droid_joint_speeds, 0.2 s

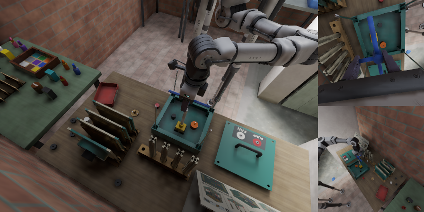R joints -54 100 81 107 78 95 35, 713 -7 274, 0 0 -100, -100 -1 0, 54. Torso joints 669. Base. Camera 1059 35 748, -50 -22 -84, -45 89 3

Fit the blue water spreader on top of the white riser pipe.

[-0.08, -0.14, 0.17, 0.10, 0.18, -0.14, 0.02, 0.60, 0.000, 0.000, 0.000, 0.00]
